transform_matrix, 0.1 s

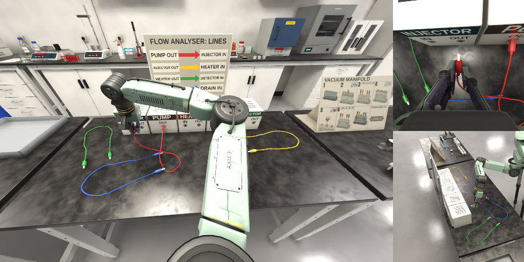R 647 420 885, 26 22 -94, 31 -94 -13, 12. Base. Head 14 39. Camera 239 21 1272, 75 18 -63, 24 -97 0
matrix: 0.915 0.307 0.261 0.647 0.254 -0.943 0.217 0.420 0.313 -0.132 -0.940 0.885; gripper: 0.012
base: 0.000 0.000 0.000
head: 0.240 0.681

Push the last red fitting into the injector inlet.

matrix: 0.940 0.309 0.144 0.633 0.288 -0.946 0.152 0.476 0.183 -0.102 -0.978 0.873; gripper: 0.000
